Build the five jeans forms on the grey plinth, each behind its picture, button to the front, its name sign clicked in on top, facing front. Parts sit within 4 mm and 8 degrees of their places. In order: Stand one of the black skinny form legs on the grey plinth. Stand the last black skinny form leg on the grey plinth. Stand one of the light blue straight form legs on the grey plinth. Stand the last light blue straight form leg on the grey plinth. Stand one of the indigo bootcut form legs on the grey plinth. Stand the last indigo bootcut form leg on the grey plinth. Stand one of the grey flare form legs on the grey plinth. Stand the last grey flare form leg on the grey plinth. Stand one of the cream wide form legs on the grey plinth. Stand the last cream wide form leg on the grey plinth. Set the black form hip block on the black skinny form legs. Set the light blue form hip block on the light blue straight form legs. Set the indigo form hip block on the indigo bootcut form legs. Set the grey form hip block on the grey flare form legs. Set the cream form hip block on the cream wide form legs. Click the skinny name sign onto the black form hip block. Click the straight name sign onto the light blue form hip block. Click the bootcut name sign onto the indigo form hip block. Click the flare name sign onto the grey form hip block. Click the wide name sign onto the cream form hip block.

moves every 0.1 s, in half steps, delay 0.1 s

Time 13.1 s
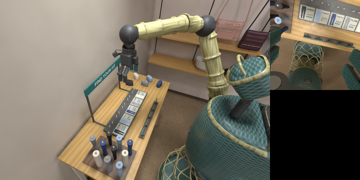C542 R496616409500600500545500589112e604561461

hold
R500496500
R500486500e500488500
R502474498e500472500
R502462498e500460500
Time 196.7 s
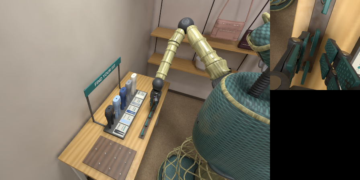C542 R550720451500600500408500540033e599579523

R500522502500498500500
R502542502
R502548500
R500540500e480530504
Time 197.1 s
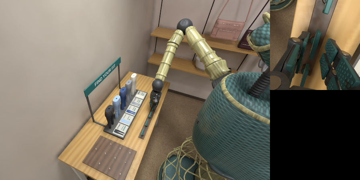C542 R550726451500600500408500539033e595584523

R500522500
hold
hold
R500500498500500500468
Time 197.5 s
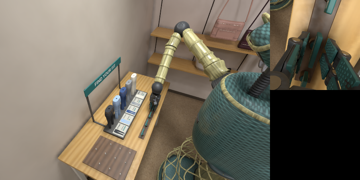C542 R550730451500600500408500539033e594586523

R500500498
hold
hold
hold
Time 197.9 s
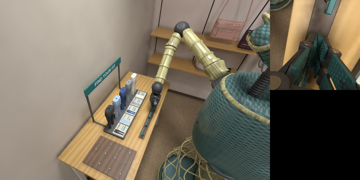C542 R550730451500600500408500539007e593586523

hold
R500474500
R498446498
R488422492e536448494
R478410484e532446489
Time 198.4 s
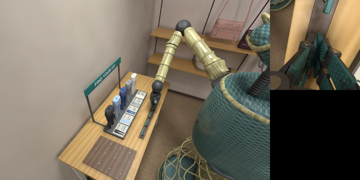C542 R550725451500600500408500539007e597582523

R458410476e511444477
R442418468e489448468
R432426461e473456463
R428428460e470464464
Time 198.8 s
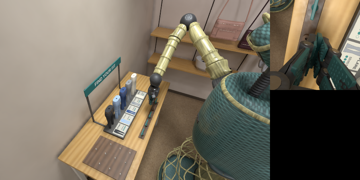C542 R542706447500600500408500539007e599571518

R428430460e470468464
R428434460e470472464
R428436458e465476463
R423438457e463478461
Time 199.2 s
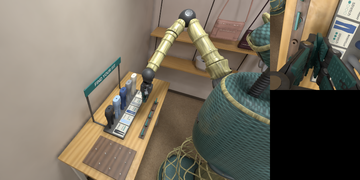C542 R524689437500600500408500539007e590562508

R421444456e458482458
R418450454e452488457
R416456453e447490454
R414462451e444496451
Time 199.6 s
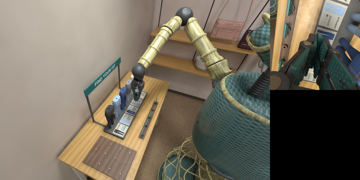C542 R509678429500600500408500539007e583559501

R411468450e442500449
R409472450e440504448
R407478451e439508444
R409488450e436514442
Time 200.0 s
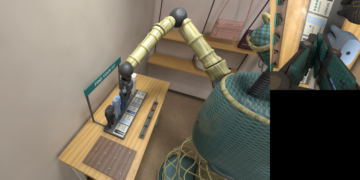C542 R487670418501600500408501539007e566559487

R409496450e436520442
R414504451e437526444
R430510460
R451510474
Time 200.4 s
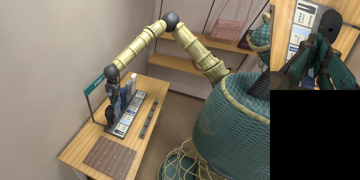C542 R468670407501600500408501539007e553564475

R475506489
R493500497
hold
hold
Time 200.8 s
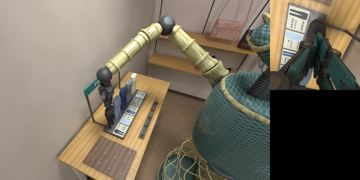C542 R463671405500600500408500539007e550566473

hold
hold
R500502500
R498508500
R498518500
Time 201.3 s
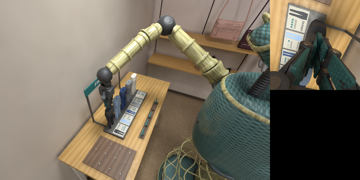C542 R463672405500600500408500539007e550566472

R500528500
R500528500
R500524498
R500520498
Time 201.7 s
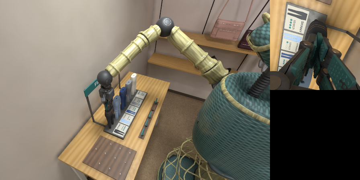C542 R463677405500600500408500539007e548568472

R502520500
R500524500
R500528500e493516504
R500530500
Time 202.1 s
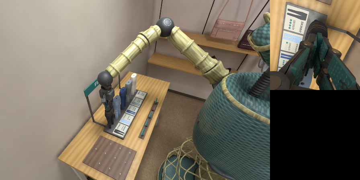C542 R463677405500600500408500539007e548568472

R500528500
R500518500
R500506500
R500504500
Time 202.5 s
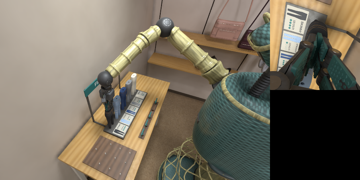C542 R463677405500600500408500539007e548568472

hold
hold
R500500500
hold
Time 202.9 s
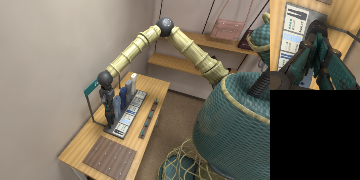C542 R463677405500600500408500539007e548568472

hold
hold
R500500498500500500525
hold
hold
